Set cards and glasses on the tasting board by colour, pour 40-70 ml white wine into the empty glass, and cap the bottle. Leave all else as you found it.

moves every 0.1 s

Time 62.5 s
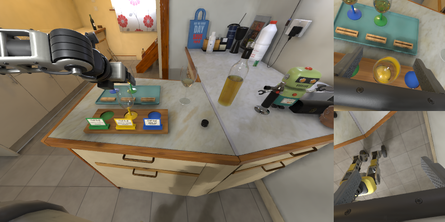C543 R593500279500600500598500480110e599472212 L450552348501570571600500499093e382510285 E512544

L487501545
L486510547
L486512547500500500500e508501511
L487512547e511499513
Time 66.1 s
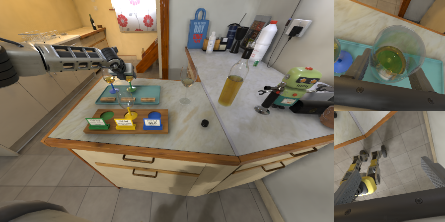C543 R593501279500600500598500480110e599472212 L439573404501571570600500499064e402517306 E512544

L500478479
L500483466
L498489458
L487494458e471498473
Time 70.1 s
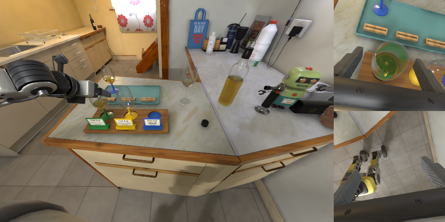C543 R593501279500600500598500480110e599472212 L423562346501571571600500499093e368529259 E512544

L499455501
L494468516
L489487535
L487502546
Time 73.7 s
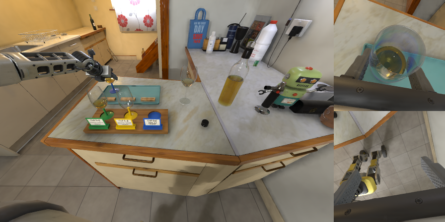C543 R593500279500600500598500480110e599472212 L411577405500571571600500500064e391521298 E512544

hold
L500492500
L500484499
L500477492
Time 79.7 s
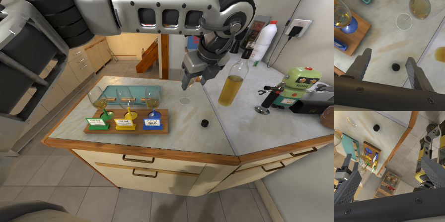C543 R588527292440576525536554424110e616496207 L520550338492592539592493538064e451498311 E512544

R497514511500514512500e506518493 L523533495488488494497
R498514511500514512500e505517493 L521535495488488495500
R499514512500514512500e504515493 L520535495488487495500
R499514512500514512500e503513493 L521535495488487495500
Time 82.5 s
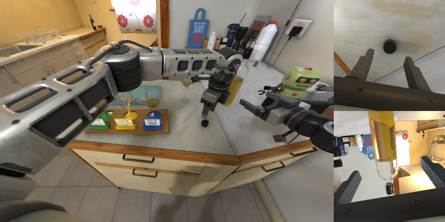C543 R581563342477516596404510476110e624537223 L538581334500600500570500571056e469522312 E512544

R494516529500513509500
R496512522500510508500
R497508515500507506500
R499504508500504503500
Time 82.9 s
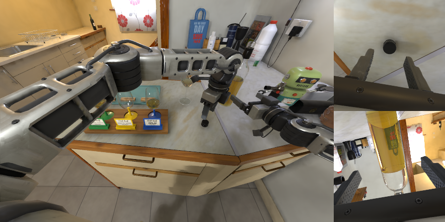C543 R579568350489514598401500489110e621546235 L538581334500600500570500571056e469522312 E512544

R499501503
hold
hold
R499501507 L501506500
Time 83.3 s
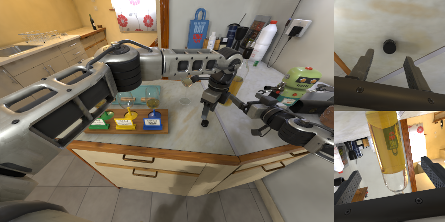C543 R579568351489514598401500489110e621546236 L538581334500600500570500571056e469522312 E512544

R498502515 L501513499500500500497
R496504524 L501520499
R496505530 L501524499500500500496
R495505536501501500500 L501525500
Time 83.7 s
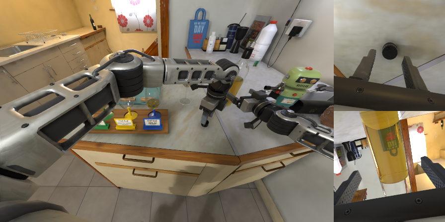C543 R578570362489514598401500489110e618549244 L539590333500600500570500571049e470527312 E512544

R495506539 L500524500
R496505537500500500500 L500519500
R497504531 L500513500
R498503522 L500507500
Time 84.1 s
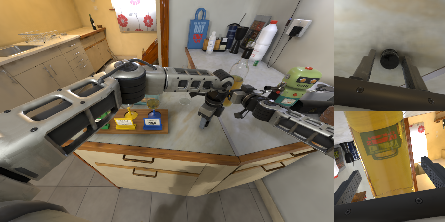C543 R576572377489514598401500489110e611553257 L539597333500600500570500571049e471531312 E512544

R498503515 L500502500500500500497
hold
R500500502
hold
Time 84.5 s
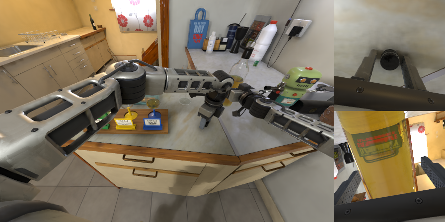C543 R576573380490514599401500490110e608553260 L539597333500600500570500571046e471531312 E512544

R500500500500500500460 L500500500500500500460
R500500500500500500460 L500500500500500500460
R500500500500500500460 L500500500500500500490
R499500500500500500460 L500500500500500500490
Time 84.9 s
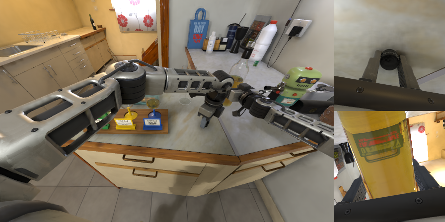C543 R576572380490514599401500490072e608553260 L539597333500600500570500571031e471531312 E512544

R499500500500500500490 L500500500500500500490
R499500500500500500490
R499500500500500500490
hold
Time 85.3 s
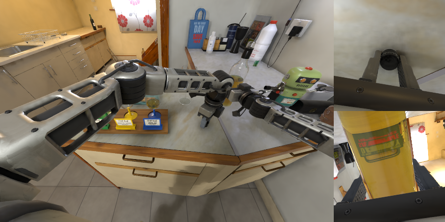C543 R576572380490514599401500490072e608553260 L539597333500600500570500571031e471531312 E512544

hold
hold
hold
L500491500500499500500
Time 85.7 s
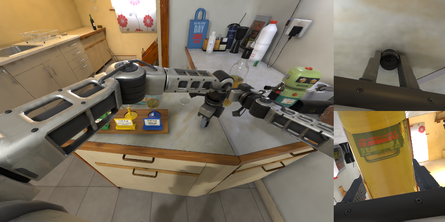C543 R576572380490514599401500490072e608553260 L539597333500600500570500571031e471531312 E512544

L499481499500498500500
L496469496500496500500
R499498500 L493461492499495500500
R499491499 L489456486499494500500
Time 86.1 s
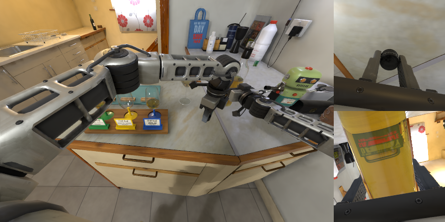C543 R576572380490514599401500490072e608553260 L537585331500600500566500575031e468524313 E512544

R496482497500499501500 L484456479500493500500
R486473489500496504500 L480457474500494500500
R474472480500494508500 L478459470499494500500
R463475473499492510500 L477461469499494500500
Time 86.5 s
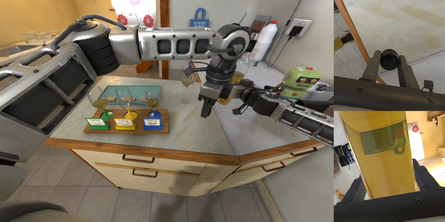C543 R567564374482514597402491483072e611548258 L528565319501600500558500582031e457513315 E512544

R458478471498490511500 L477462469500493501500
R455481469498489512500 L477462469500493501500
R454483469497489513500 L477462469499494500500e480475495
R453484470497489513500 L476462470499494500500e479468490
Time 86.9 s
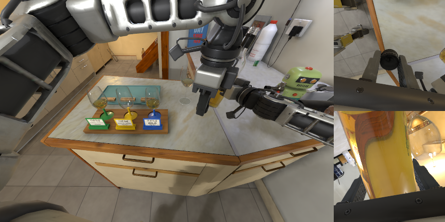C543 R548557361465514592409473469072e614545255 L519548306501600500550499587031e448503313 E512544

R452485470496489512500 L476462470499494501500e480462485
R452487469495489512500 L477461469499494501500e479457479
R452487470495489512500 L478462469499494500500e478455473
R451490471495489512500 L480466472500494500500e479458470
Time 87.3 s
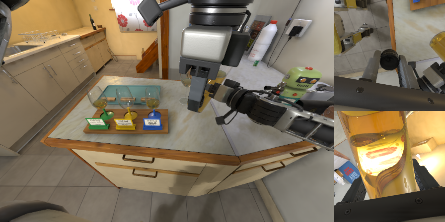C543 R527553348448513584421454458072e613545256 L509532294500600500542500591031e438485305 E512544

R450492471494489512500 L482470476500495500500e482465470
R450493471493488511500 L487477482499496500500e486475475
R450494471493488511500 L492486489e492486485
R451495472492489511500 L497494495
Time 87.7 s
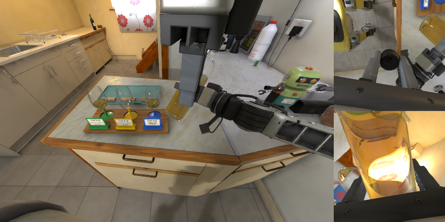C543 R506551336432511573439437452072e608549262 L504524287500600500537500593031e432474294 E512544

R451497473492489510500
R450499473491488510500
R450500472491488509500
R450500472491488509500
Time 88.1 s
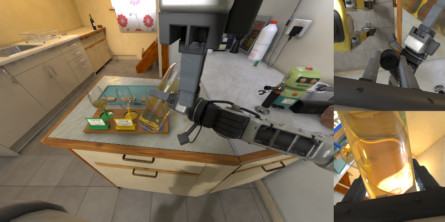C543 R487551325421510560454425452072e599555270 L504524287500600499537500593031e432474294 E512544

R450501473490488509500
R451503474489488508500
R451504473489488508500
R451505473489489507500
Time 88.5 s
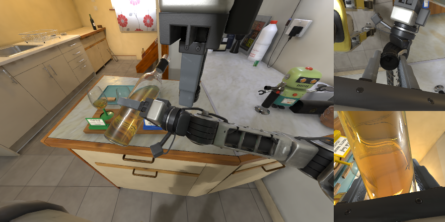C543 R463553313409507542475412460072e585562278 L504524287500600500537500593031e432474294 E512544

R451506473489489507500
R451507474489488506500
R453508475488488506500
R457508477489489505500
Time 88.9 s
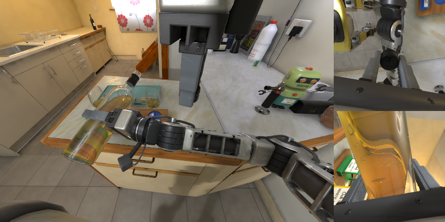C543 R442557302403504525489404473072e568566282 L504524287500600500537500593031e432474294 E512544

R463508479491491504500
R472505484493493502500
R482502490495495501500
R492501495
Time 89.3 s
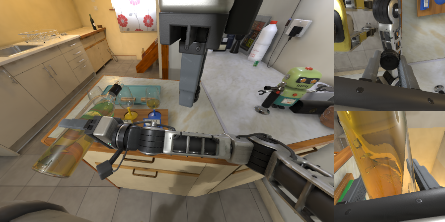C543 R431559296401503515494402481072e557567284 L504524287500600500537500593031e432474294 E512544

hold
hold
hold
R500498500
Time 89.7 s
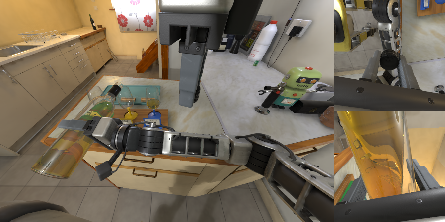C543 R431559296401503515494402481072e557567284 L504524287500600500537500593031e432474294 E512544

hold
R500498500500500501500
hold
hold
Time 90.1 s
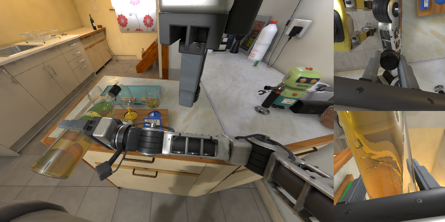C543 R431559296401503515495402481072e556568284 L504524287500600500537500593031e432474294 E512544

hold
hold
hold
hold
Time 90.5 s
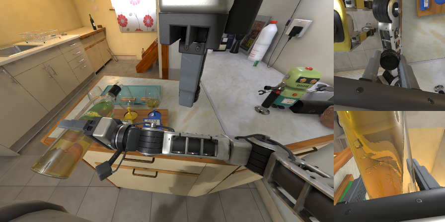C543 R431559296401503515495402481072e556568284 L504524287500600500537500593031e432474294 E512544

hold
hold
R501496499499500500500
R500494499498500501500
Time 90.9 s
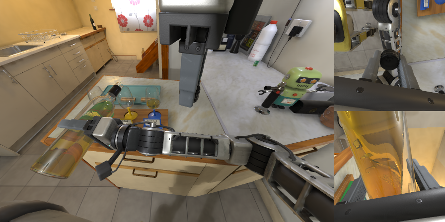C543 R431559296401503515495402482072e557568284 L504524287500600500537500593031e432474294 E512544

R500492499497500501500
R500492499497500501500
R500491498497500501500
R500492498497500501500
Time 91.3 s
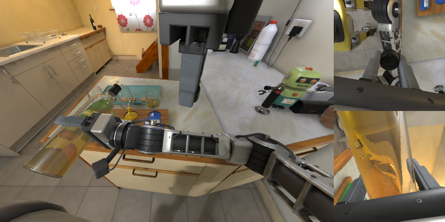C543 R431556296401502515496401487072e556567284 L504524287500600500537500593031e432474294 E512544

R500492499497500501500
R500493500497500501500
R500493500498500501500
R500494499498500501500
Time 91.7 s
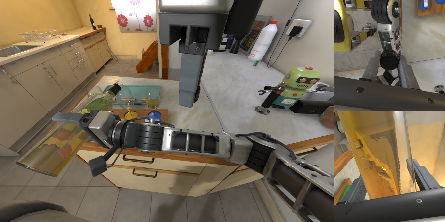C543 R431554296401501515497400491072e556567284 L504524287500600500537500593031e432474294 E512544

hold
R500497499
hold
hold
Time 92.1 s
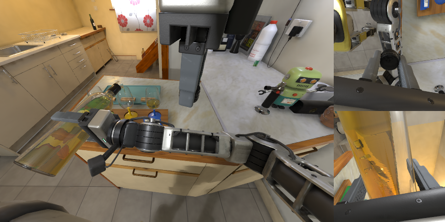C543 R430553296401501515498400492072e556567284 L504524287500600500537500593031e432474294 E512544

hold
hold
R501498500
hold
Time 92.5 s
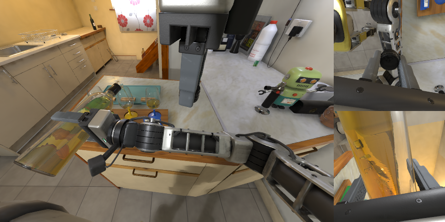C543 R431553296401501515498400492072e556567284 L504524287500600500537500593031e432474294 E512544

hold
R500498500500500501500
hold
R500498499
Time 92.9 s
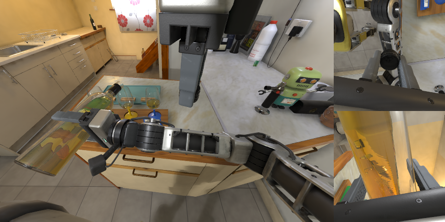C543 R431553296401501515498400493072e556567284 L504524287500600500537500593031e432474294 E512544

R500498499500500500500
hold
hold
hold
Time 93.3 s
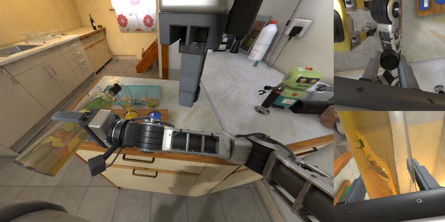C543 R431553296401501515498400493072e556567284 L504524287500600500537500593031e432474294 E512544

hold
hold
R500497499
hold
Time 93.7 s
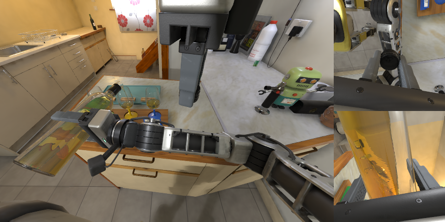C543 R430553296401501515498400493072e556567284 L504524287500600500537500593031e432474294 E512544

hold
hold
hold
hold
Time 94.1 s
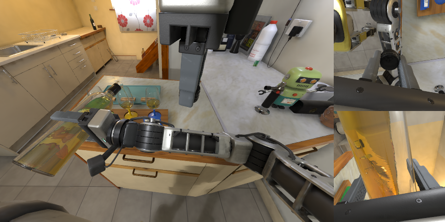C543 R430553296401501515498400493072e556567284 L504524287500600500537500593031e432474294 E512544

hold
hold
hold
hold
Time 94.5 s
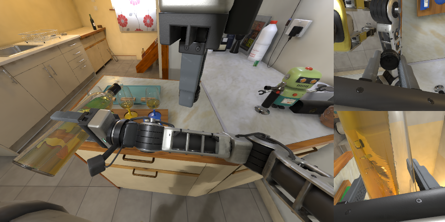C543 R430553296401501515498400493072e556567284 L504524287500600500537500593031e432474294 E512544

R501498500499500500500
hold
hold
hold
